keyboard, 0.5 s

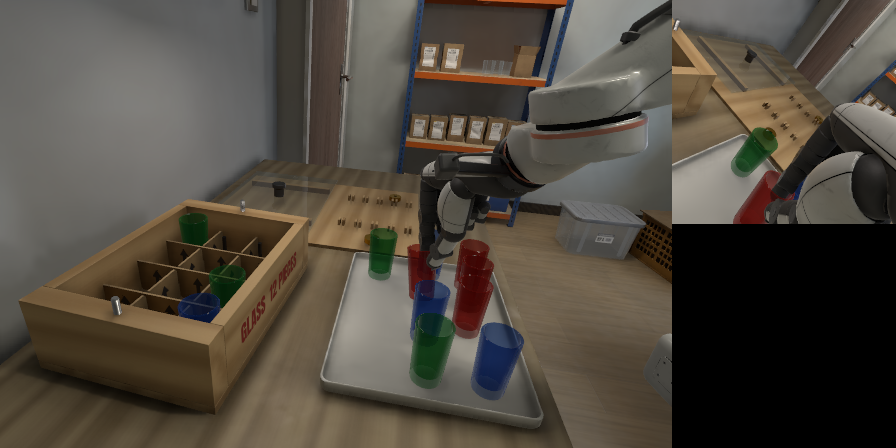R 160 280 522, -5 98 17, -22 -18 96, 0, tips 21 55 178, 23 77 179, 9 62 105, -14 57 94, -30 56 84. Base. Camera 376, 2 42 91, 100 -6 0

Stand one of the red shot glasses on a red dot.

> a24 r90 w2 q1 thumb 2 10 -5 index 3 -14 -7 middle 0 0 -9 ring 0 0 -6 little 1 1 -6
